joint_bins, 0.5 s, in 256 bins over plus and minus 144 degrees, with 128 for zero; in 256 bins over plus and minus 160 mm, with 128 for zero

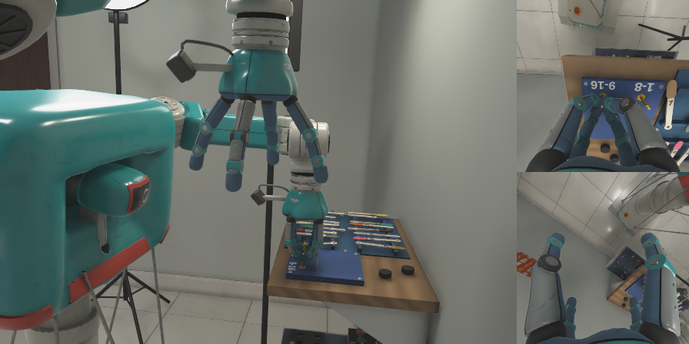R joints 116 56 -74 100 121 -99 -17, 405 -141 257, 0 0 -100, 0 100 0, 126, tips 0 -73 123, 72 0 123, 0 72 123, -72 0 123. L joints 75 52 -61 116 -94 95 -136, 409 167 33, 1 -1 -100, -82 57 -2, 0, tips 0 6 122, 7 0 123, 0 -7 123, -6 0 123. Torso joints 341. Base. Camera 546 -604 355, -28 94 -21, 96 29 3

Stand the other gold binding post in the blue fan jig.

128 128 128 128 128 128 128 255 128 128 128 128 128 128 128 128 128 128 128 128 128 128 128 128 128 128 128 23 128 138 130 141 128 132 128 115 132 115 128 132 128 128 128 128
